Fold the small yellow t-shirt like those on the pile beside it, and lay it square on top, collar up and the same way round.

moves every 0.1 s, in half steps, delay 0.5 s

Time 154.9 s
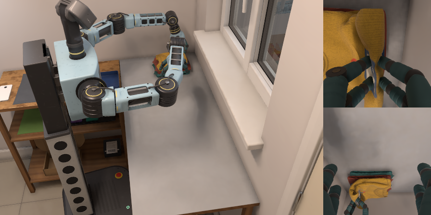C541 R511741598495591542401500487112t518434631i519566631m481566631r481434631e499701500 L526758672527596503595473514002t518506631i519489632m481491632r481509631e436700651

L500512498
hold
hold
hold
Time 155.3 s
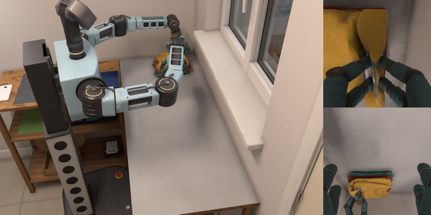C541 R511741598495591542401500487112t518434631i519566631m481566631r481434631e499701500 L527763672527596503595473514002t518506631i519489632m481491632r481509631e439702649

hold
hold
hold
hold
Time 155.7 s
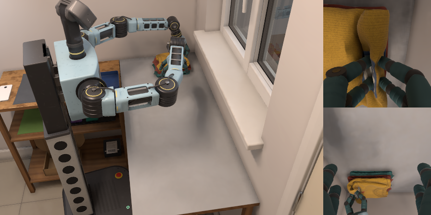C541 R511741598495591542401500487112t518434631i519566631m481566631r481434631e499701500 L528765672527596503595472514002t518506631i519489632m481491632r481509631e439703648

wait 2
L500496498t500476485i500538474m500536474r500464475
Lt500491493i500522487m500519487r500481488
L502496496t500513499i500495497m500493497r500507498
L502496496t500523500i500481499m500479499r500521500
L502496498t500524501i500477500m500477500r500524500
L502496498t500516501
Lt500505500i500492500m500492500r500508500
L500496496i500498500m500498500r500501500
L502496496t500498500i500501500
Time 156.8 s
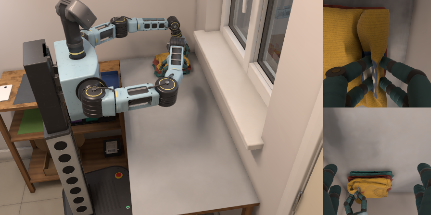C541 R511741598495591542401500487112t518434631i519566631m481566631r481434631e499701500 L528764672527596503595472514008t518513630i519489630m481488630r481512630e440703648

hold
L502496498
hold
L500496498
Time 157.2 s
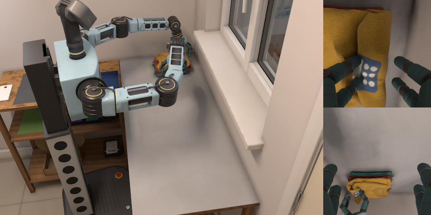C541 R511741598495591542401500487112t518434631i519566631m481566631r481434631e499701500 L529764673527596503595472514047t518532631i519469631m481469631r481532631e441703647

L502496498
hold
L502496496
hold
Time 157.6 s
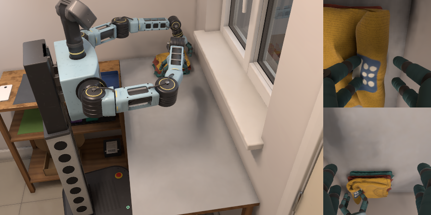C541 R511741598495591542401500487112t518434631i519566631m481566631r481434631e499701500 L530764673527596503595472514045t518530631i519469631m481469631r481531631e442703646

hold
hold
hold
hold
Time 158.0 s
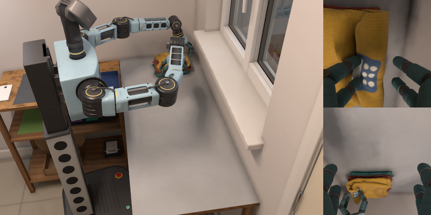C541 R511741598495591542401500487112t518434631i519566631m481566631r481434631e499701500 L530764673527596503595472514045t518530631i519469631m481469631r481531631e443703645

hold
L494498498
hold
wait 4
L498496496
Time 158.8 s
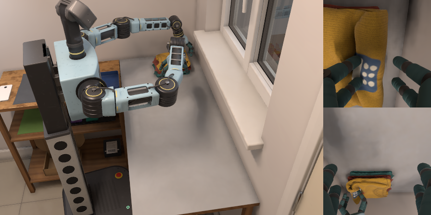C541 R511741598495591542401500487112t518434631i519566631m481566631r481434631e499701500 L530763673527596504595472514045t518530631i519469631m481469631r481531631e443703645

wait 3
L498492496502500498500
L498488496502500496500
L498484496
L498484498500500496500
L500484498500500494500
L502486498500500492500
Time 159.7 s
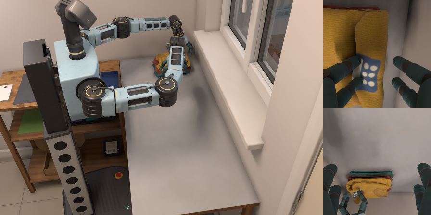C541 R511741598495591542401500487112t518434631i519566631m481566631r481434631e499701500 L530763673528596504595472514045t518530631i519469631m481469631r481531631e443703645

L504488496502500490500
L506490498502500490500
L508494498502500488500
L510494498502500488500
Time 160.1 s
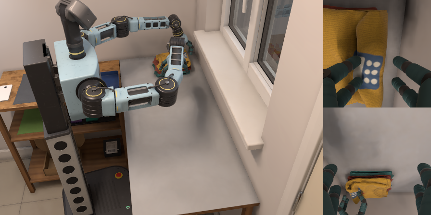C541 R511741598495591542401500487112t518434631i519566631m481566631r481434631e499701500 L531761673531595504594469514045t518530631i519469631m481469631r481531631e441702647

L510496498502500488500
L510496500502500488500
L510498498500500488500
L510500498500500488500
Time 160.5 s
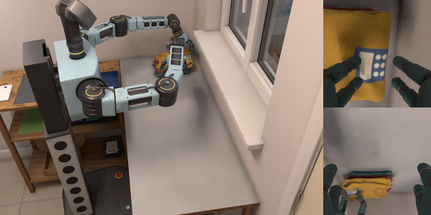C541 R511741598495591542401500487112t518434631i519566631m481566631r481434631e499701500 L532759673535593505592464514045t518530631i519469631m481469631r481531631e439702649

L510502498502500490500
L508506498502500490500
L508508498502500490500
L506510498502500492500
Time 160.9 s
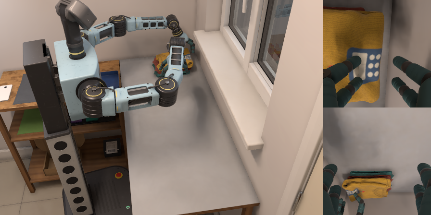C541 R511741598495591542401500487112t518434631i519566631m481566631r481434631e499701500 L534759673542591506590458513045t518530631i519469631m481469631r481531631e437702650

L504510500502500492500
L502510498
L502508498500500494500
hold
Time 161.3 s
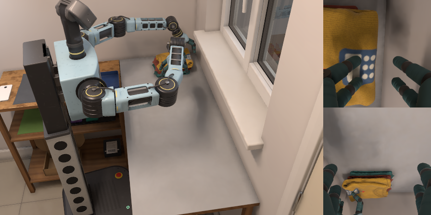C541 R511741598495591542401500487112t518434631i519566631m481566631r481434631e499701500 L536760673547588506587453513045t518530631i519469631m481469631r481531631e436704650

hold
hold
hold
hold
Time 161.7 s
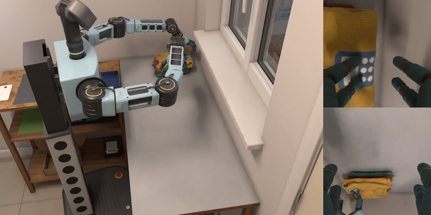C541 R511741598495591542401500487112t518434631i519566631m481566631r481434631e499701500 L538762674550586507585449513045t518530631i519469631m481469631r481531631e436705650

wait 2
L494488498
L490476498
L486464498
L482460498
L478458500500500504500
L474458502500500506500
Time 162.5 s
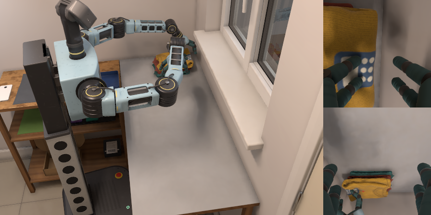C541 R511741598495591542401500487112t518434631i519566631m481566631r481434631e499701500 L537762674551586507585448513045t518530631i519469631m481469631r481531631e435705651

L472458506500500508500
L470460506498500508500
L468464508498500508500
L468470508498500508500
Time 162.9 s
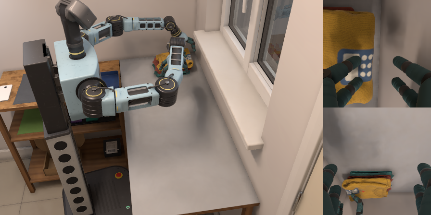C541 R511741598494591542401500487112t518434631i519566631m481566631r481434631e499701500 L535756674551586507585449513045t518530631i519469631m481469631r481531631e432703653

L470476508500500508500
L474482506500500506500
L482490502
hold
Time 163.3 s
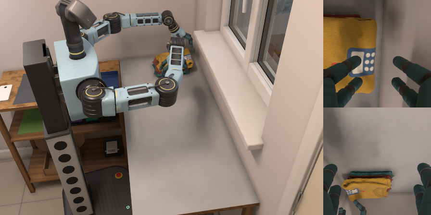C541 R511741598494591542401500487112t518434631i519566631m481566631r481434631e499701500 L530749675546588506587453513045t518530631i519469631m481469631r481531631e429700655

L494496498
hold
hold
hold
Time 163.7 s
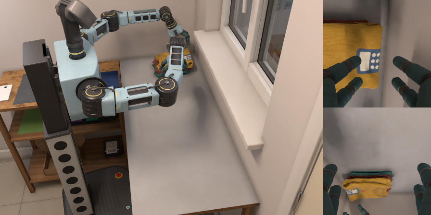C541 R511741598494591542401500487112t518434631i519566631m481566631r481434631e499701500 L526747677544590506589456513045t518530631i519469631m481469631r481531631e427698656

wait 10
L498500496498494500500t500512500i500488500m500488500r500512500
L498502496494488498500t500524500i500476500m500476500r500524500
L498502494492484498500t500534500i500470501m500471501r500529501
L496502494490480496500i500476500m500476500r500524500
L496504492488478496500t500513499i500484499m500484499r500516499
L496504494488476496500i500492499
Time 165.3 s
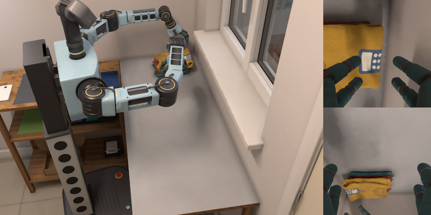C541 R511741598495591542401500487112t518434631i519566631m481566631r481434631e499701500 L526747677543590506589456514045t518531631i519469631m481469631r481531631e426698656

L496504494486474496500
L496504492486472496500
L496506492486470496500
L496506492484470496500
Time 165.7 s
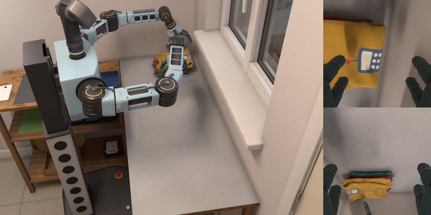C541 R511741598495591542401500487112t518434631i519566631m481566631r481434631e499701500 L525748676544589506586456526112t518566631i519438632m481438632r481562632e426698657

L498506492484468496500
L498506492484468494500
L498506494482466494500
L496506494482464494500
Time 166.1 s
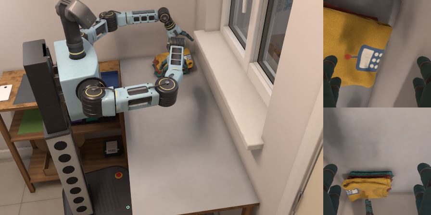C541 R511741598495591542401500487112t518434631i519566631m481566631r481434631e499701500 L525749676545589506580456541112t518566631i519434631m481434631r481566631e424699657

L498506494480464494500
L498504494480464494500e498500500
L500504494480464494500
L502504494480466494500
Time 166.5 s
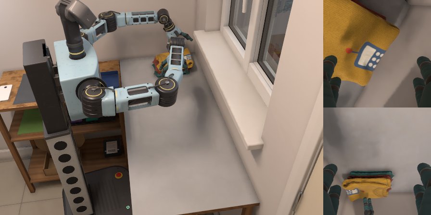C541 R511741598495591542401500487112t518434631i519566631m481566631r481434631e499701500 L525750675547588506568460561112t518566631i519434631m481434631r481566631e423700658

L504504494480466494500
L508504496480466494500
L508502496480466494500
L510502494480466494500
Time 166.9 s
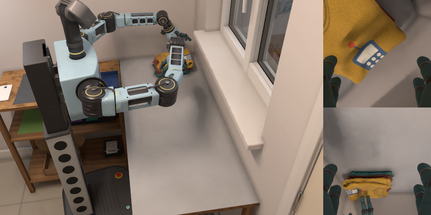C541 R511741598495591542401500487112t518434631i519566631m481566631r481434631e499700500 L525751674549587506553465577112t518566631i519434631m481434631r481566631e422700658

L510502494482466494500
L512504494482466494500
L512504496482468494500
L512504496482470494500
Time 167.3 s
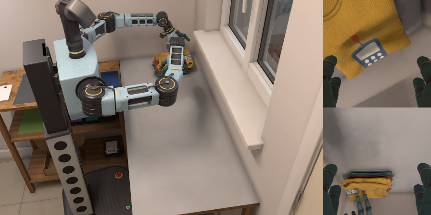C541 R511741598495591542401500487112t518434631i519566631m481566631r481434631e499700500 L526752674550586506535473590112t518566631i519434631m481434631r481566631e423701658

L512504494484472494500
L512504494486476496500
L512506496488480496500
L512508498490482498500
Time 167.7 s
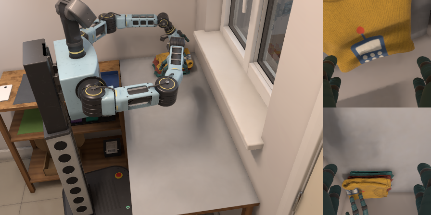C541 R511741598495591542401500487112t518434631i519566631m481566631r481434631e499700500 L529753674552585506513484598112t518566631i519434631m481434631r481566631e424702657

L514510498492486498500
L516510498492486498500
L514510498494488498500
L512508498494490500500
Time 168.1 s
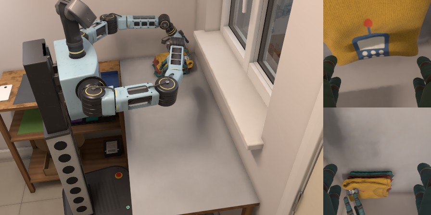C541 R511741598495591542401500487112t518434631i519566631m481566631r481434631e499700500 L531754673554584507498493600112t518566631i519434631m481434631r481566631e426703656

L508504500
L504500498
hold
hold
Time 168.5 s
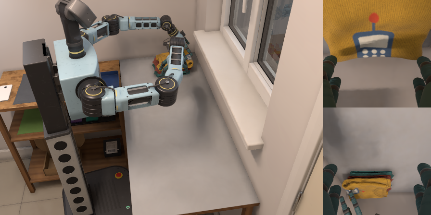C541 R511741598495591542401500487112t518434631i519566631m481566631r481434631e499700500 L534757673554584507490499599112t518566631i519434631m481434631r481566631e429704655

hold
L500500498
L502502498
L506506498500500498500
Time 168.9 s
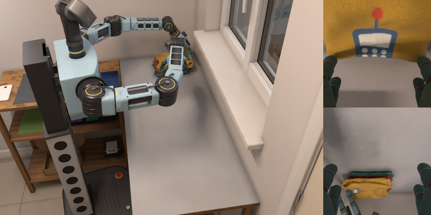C541 R511741598495591542401500487112t518434631i519566631m481566631r481434631e499700500 L535757674553584507487500599112t518566631i519434631m481434631r481566631e431704654

L506508498
L508508498
L506508498
L506510498
L504510498
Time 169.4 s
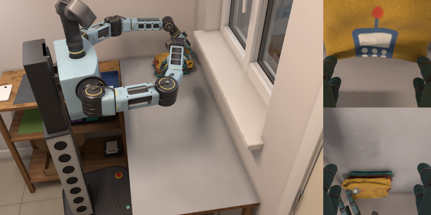C541 R511741598495591542401500487112t518434631i519566631m481566631r481434631e499700500 L536758674554584507487500599112t518566631i519434631m481434631r481566631e431704653

L502512498
L502512498
L502512498
L500512498
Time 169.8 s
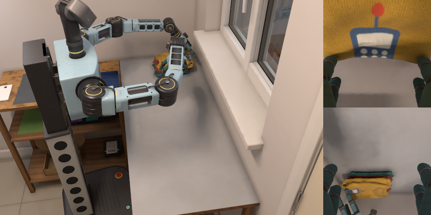C541 R511741598495591542401500487112t518434631i519566631m481566631r481434631e499700500 L537760674554584507487500599112t518566631i519434631m481434631r481566631e433705652

L500512498
L500512496
L500512496
L498512496
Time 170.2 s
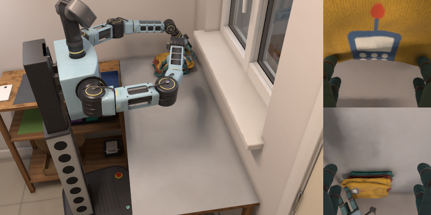C541 R511741598495591542401500487112t518434631i519566631m481566631r481434631e499700500 L538762674554584507487500599112t518566631i519434631m481434631r481566631e434706651

L498510498
L498506498
hold
hold
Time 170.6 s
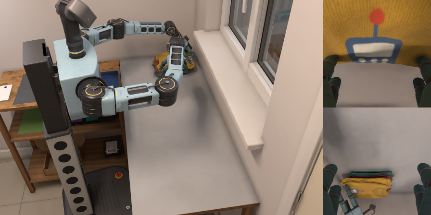C541 R511741598495591542401500487112t518434631i519566631m481566631r481434631e499700500 L538765674554584507487500599112t518566631i519434631m481434631r481566631e435707650

hold
hold
hold
hold
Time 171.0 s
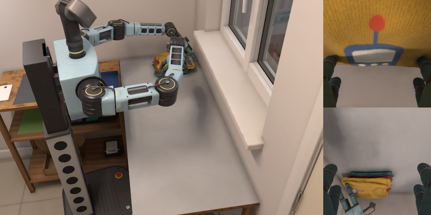C541 R511741598495591542401500487112t518434631i519566631m481566631r481434631e499700500 L539766674554584507487500599112t519566631i519434631m481434631r481566631e435708650

Lt501500500
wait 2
L496498496
L494498496
L492498496
L490498496
L490498496t499501500
L490498496
L490498498
L490498496
L490498496t500499500
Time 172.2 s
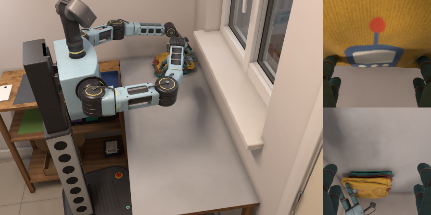C541 R511741598495591542401500487112t518434631i519566631m481566631r481434631e499700500 L538766674554584507487500599112t519566631i519434631m481434631r481566631e434708651

L490498496
L490498496
Lt501500500
hold
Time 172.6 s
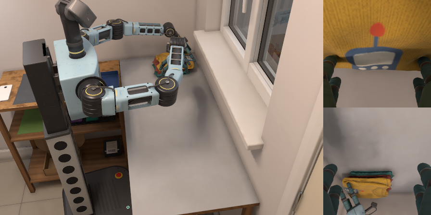C541 R511741598495591542401500487112t518434631i519566631m481566631r481434631e499700500 L536766674554584507487500599112t518567631i519434631m481434631r481566631e433708652

Li500501500
hold
hold
L494482498
